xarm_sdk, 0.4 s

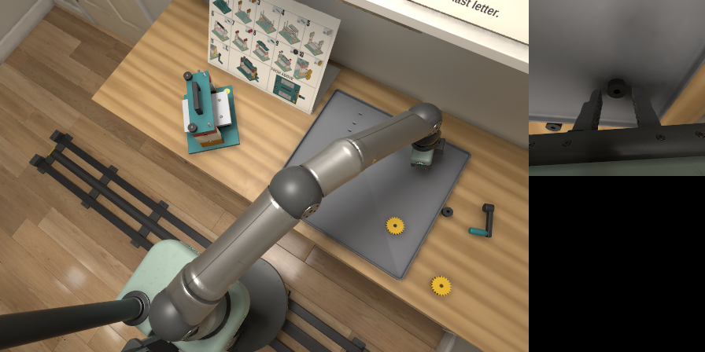R 709 -313 36, 8 -32 -95, 97 25 0, 38. Base. Camera 267 -207 958, 17 27 -95, 54 -83 -14
arm.set_servo_cartesian([708.7, -312.7, 35.9, 180.0, 19.1, 104.4])
arm.set_gripper_position(293)
base.move(0.0, 0.0, 0.0)

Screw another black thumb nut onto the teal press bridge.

arm.set_servo_cartesian([708.9, -312.9, 21.3, 179.9, 19.2, 104.4])
base.move(0.0, 0.1, 0.0)
